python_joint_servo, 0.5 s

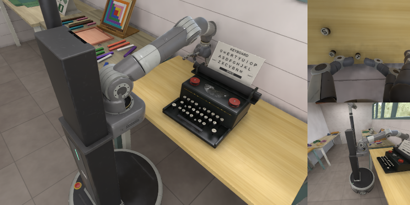R joints 9 66 35 55 -54 73 -88, 809 97 26, 9 5 -99, 2 100 5, 25, tips 0 -25 158, 30 124 157, 0 24 160, -30 125 157. Torso joints 683. Base. Camera -283 -576 784, 52 53 -67, 74 -67 5
arm.servo_j([0.155, 1.147, 0.612, 0.958, -0.943, 1.279, -1.531])
arm.gripper.move(0.025)
arm.move_thumb(0.000, -0.025, 0.158)
arm.move_index(0.030, 0.124, 0.157)
arm.move_middle(0.000, 0.024, 0.160)
arm.move_ring(-0.030, 0.125, 0.157)
torso.move(0.683)
base.move(0.000, 0.000, 0.000)

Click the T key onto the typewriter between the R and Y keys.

arm.servo_j([0.160, 1.162, 0.612, 0.968, -0.937, 1.248, -1.518])
arm.gripper.move(0.012)
arm.move_thumb(0.000, -0.019, 0.158)
arm.move_middle(0.000, 0.015, 0.160)
